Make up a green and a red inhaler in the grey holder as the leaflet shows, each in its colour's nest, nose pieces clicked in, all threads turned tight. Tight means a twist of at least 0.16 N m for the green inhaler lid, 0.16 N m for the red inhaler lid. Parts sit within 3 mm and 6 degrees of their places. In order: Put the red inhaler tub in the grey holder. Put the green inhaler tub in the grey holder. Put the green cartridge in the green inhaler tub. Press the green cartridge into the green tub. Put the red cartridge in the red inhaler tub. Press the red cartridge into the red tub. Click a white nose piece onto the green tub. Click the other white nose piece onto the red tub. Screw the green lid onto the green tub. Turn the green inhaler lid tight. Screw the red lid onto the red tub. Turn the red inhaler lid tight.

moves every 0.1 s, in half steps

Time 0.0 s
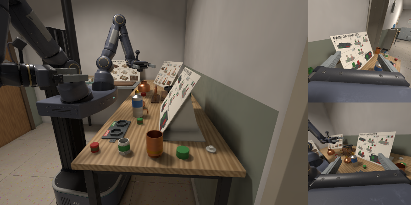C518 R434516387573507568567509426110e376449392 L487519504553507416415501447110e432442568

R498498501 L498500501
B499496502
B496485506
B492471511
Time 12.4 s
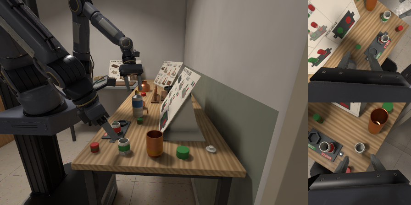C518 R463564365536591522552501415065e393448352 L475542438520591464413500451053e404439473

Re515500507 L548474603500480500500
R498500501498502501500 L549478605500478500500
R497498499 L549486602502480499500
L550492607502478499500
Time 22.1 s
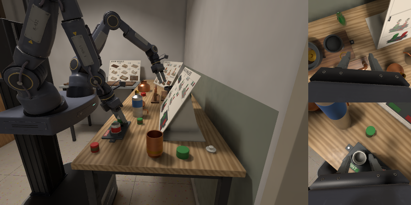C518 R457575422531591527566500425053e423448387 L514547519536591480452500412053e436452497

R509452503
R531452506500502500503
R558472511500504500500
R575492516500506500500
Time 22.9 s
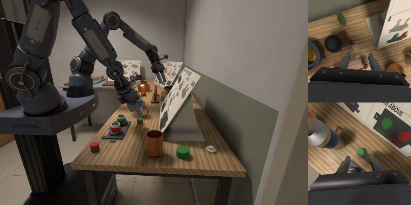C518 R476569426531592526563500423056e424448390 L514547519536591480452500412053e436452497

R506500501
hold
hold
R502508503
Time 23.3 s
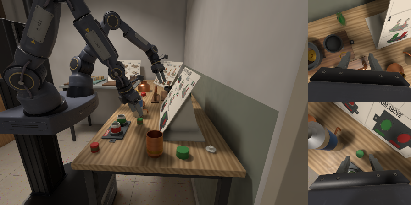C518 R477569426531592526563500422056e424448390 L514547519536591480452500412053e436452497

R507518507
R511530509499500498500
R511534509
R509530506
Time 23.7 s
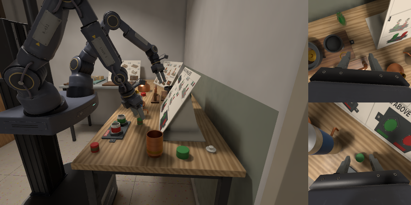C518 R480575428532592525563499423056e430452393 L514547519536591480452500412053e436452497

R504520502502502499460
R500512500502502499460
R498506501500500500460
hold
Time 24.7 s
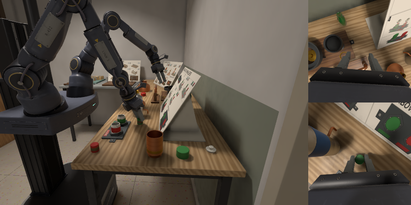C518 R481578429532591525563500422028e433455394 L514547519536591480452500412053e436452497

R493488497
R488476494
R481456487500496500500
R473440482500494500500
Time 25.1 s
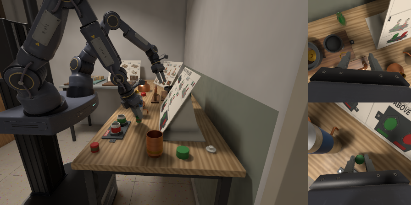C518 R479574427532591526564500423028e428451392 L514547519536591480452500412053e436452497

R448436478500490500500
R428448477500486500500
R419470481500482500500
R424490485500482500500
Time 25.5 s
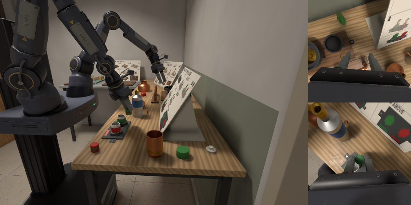C518 R468563423530591528569499428028e414443383 L514547519536591480452500412053e436452497

R443500491501486502500
R462500495501492502500
R482500498
hold
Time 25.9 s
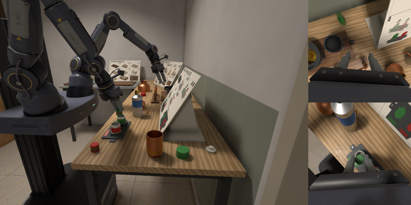C518 R457563421527591531575500434028e410442379 L514547519536591480452500412053e436452497

hold
hold
R502500503
R506500505
R507500507
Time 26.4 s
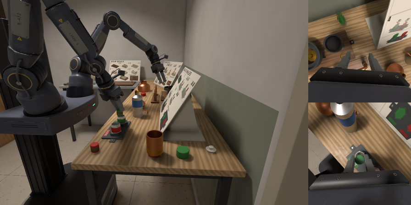C518 R457563422527591531575500434028e411442379 L514547519536591480452500412053e436452497

R506500508
R503504505
R501508502
R500510500
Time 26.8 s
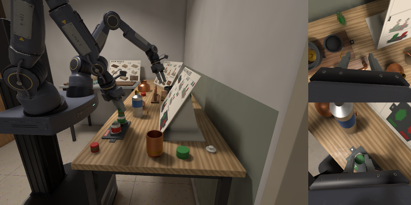C518 R459564423527591531575500434028e413443380 L514547519536591480452500412053e436452497

R497510499
R497510499
R497510499
R497510499
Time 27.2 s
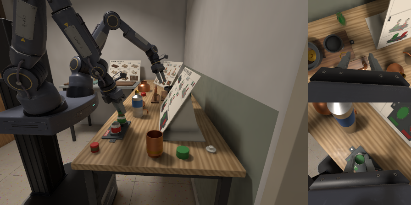C518 R459567423527591531575500434028e415444381 L514547519536591480452500412053e436452497

R497512499
R498512501
R500510500
R499506498
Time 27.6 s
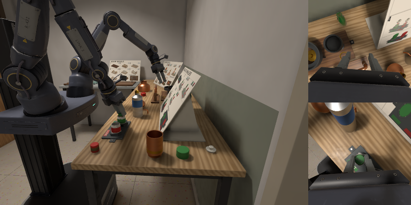C518 R459569423527591531575500434028e418446381 L514547519536591480452500412053e436452497

hold
R497500499
hold
R497500499500500500512
hold
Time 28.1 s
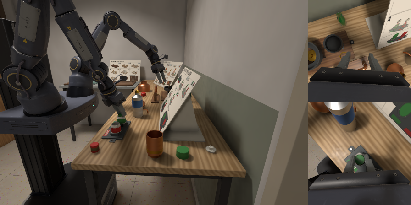C518 R459570423527591531575500434028e418446381 L514547519536591480452500412053e436452497

hold
hold
hold
R499494498
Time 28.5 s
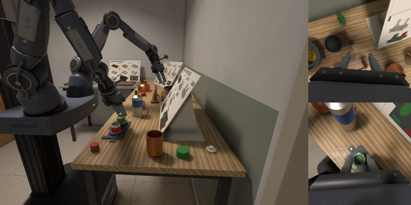C518 R458570423527591531575500434040e418446381 L514547519536591480452500412053e436452497

R497482495500500500516
R490474475498502501500
R482472447
R474482421497506502500
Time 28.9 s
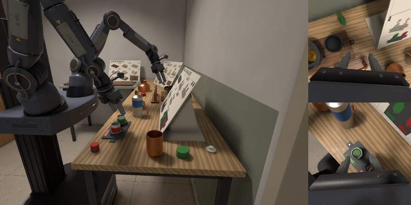C518 R456565415527592530575500433056e411443376 L514547519536591480452500412053e436452497

R467494404495510503500e446494443
R466504399495512506500
R465510397496512505500
R464512396495510503500
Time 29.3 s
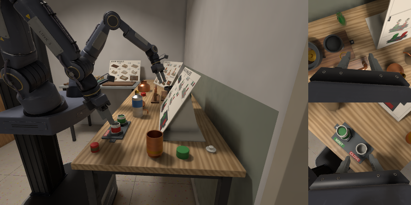C518 R449566394526593525568500427056e400443365 L514547519536591480452500412053e436452497

R465512397495508503500
R467510404496508505500
R470510408496508505500
R476508431495506503500
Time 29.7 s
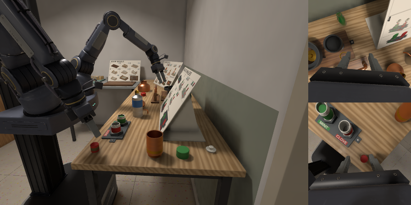C518 R443568374524595521564500424056e392444358 L514547519536591480452500412053e436452497

R481506452497506502500
R490502475
hold
R499498498
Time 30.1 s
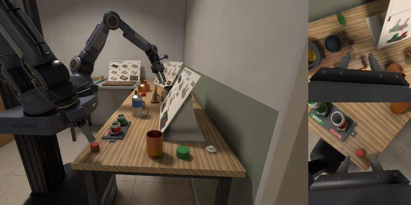C518 R441569369524595520563500422056e390444357 L514547519536591480452500412053e436452497

hold
hold
R499506503
R503514505
R508526509
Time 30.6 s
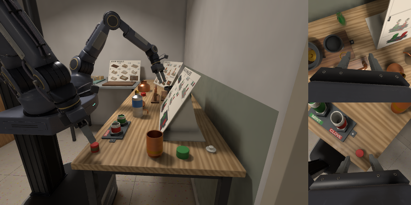C518 R442570370524595519563500422056e392445356 L514547519536591480452500412053e436452497

R511536509
R508534509
R505526507499500498460
R502514503499500498460
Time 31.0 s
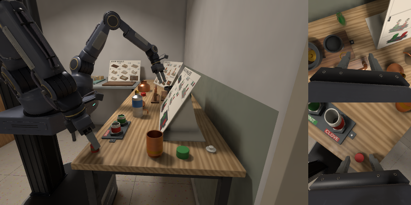C518 R444577371524595519563500422056e400449353 L514547519536591480452500412053e436452497

R501508502500500500460
R500504500
R498502501500500500460
R498500501500500500466
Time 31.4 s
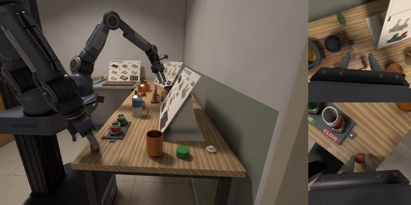C518 R444579371524595519563500422029e402450352 L514547519536591480452500412053e436452497

hold
hold
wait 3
R499486506
R504474512
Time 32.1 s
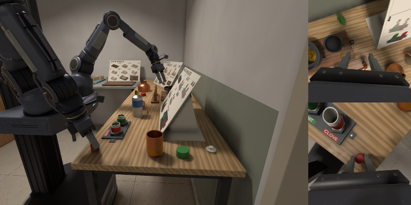C518 R444578372524595519563500422028e401450353 L514547519536591480452500412053e436452497

R513458532
R522448556
R528446575
R533448586
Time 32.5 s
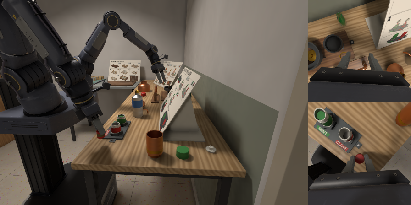C518 R448568382524595519563500422028e399443364 L514547519536591480452500412053e436452497

R534458588e504484548
R533470579e513490540
R523490557e524498527
R511508529
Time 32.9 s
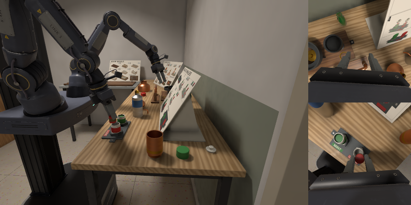C518 R455562398524595519563500422028e401440373 L514547519536591480452500412053e436452497

R502510510
hold
hold
hold
hold
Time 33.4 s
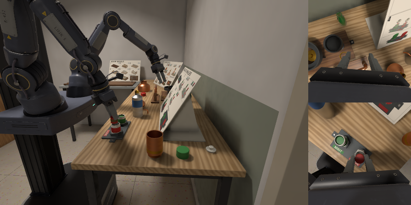C518 R456563400524595519563500422028e403441373 L514547519536591480452500412053e436452497

R502500503
R506502505
R503504505
R499508503
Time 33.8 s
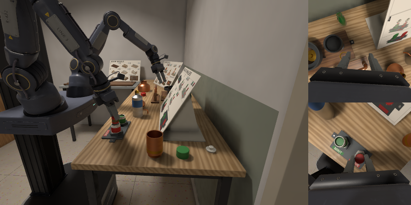C518 R457564400524595519563500422028e405441374 L514547519536591480452500412053e436452497

R497510499
R497510499
R497510499
R498512501
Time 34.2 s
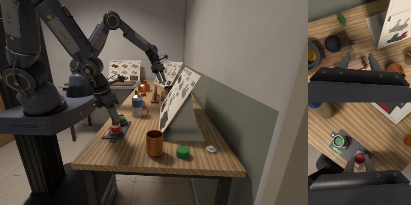C518 R457567400524595519563500422028e407442374 L514547519536591480452500412053e436452497

R500512500
R499510498
R497508499
R498510501
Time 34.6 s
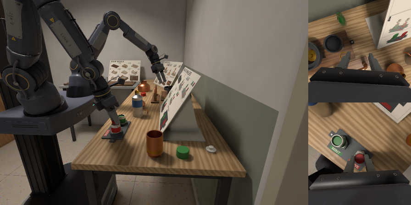C518 R457569400524595519563500422028e410443374 L514547519536591480452500412053e436452497

R498508501
hold
hold
R497500499499500498512
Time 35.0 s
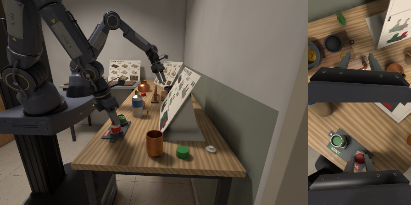C518 R457570400524595519563500422028e411444374 L514547519536591480452500412053e436452497

hold
hold
hold
hold
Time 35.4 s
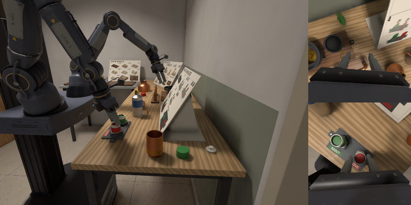C518 R457570400524595519563499422040e411444375 L514547519536591480452500412053e436452497

hold
R500496500
R499484503
R500470510502500499506
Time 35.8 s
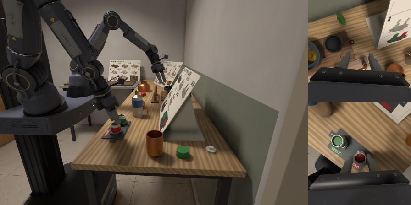C518 R457568401525595519563499422046e410443375 L514547519536591480452500412053e436452497

R501452533
R503440557500496500500
R505436577502484499500
R507438590503476498500
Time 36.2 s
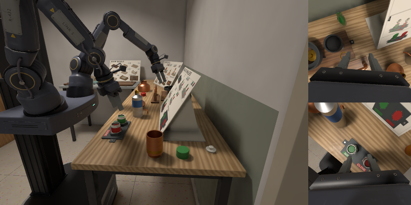C518 R458556414524595522569500427046e401439379 L514547519536591480452500412053e436452497

R507444595505476497500e490494510
R506446600505478497500e497496514
R506446603503480498500e502498520
R506446603503480498500e508498529
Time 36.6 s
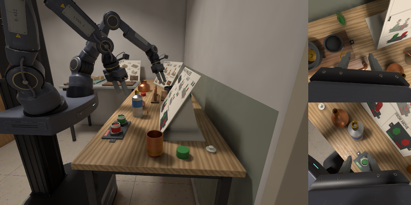C518 R459546433522594527578500438046e400437383 L514547519536591480452500412053e436452497

R506454603503480498500e516500533
R507464608505480497500
R508484609505480497500
R507500612505478497500
